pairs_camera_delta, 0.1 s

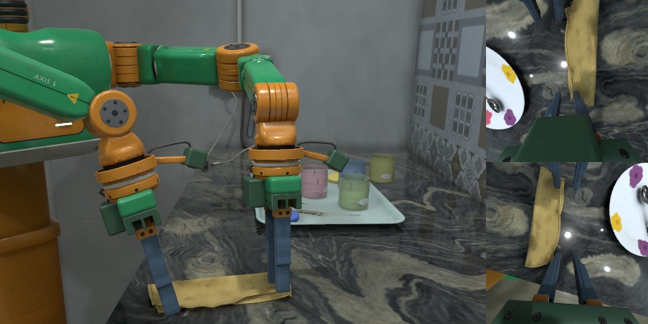R -90 164 538, 27 95 15, 26 8 -96, 24. L 47 152 587, 3 100 10, -23 -9 97, 24. Camera 327, 0 -97 -25

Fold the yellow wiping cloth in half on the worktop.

R: position x=-2 y=-33 z=-3 rotation rx=+0.1 ry=+0.0 rz=+0.2 grip=+16 | L: position x=-1 y=-32 z=-4 rotation rx=-0.1 ry=+0.1 rz=-0.4 grip=+18
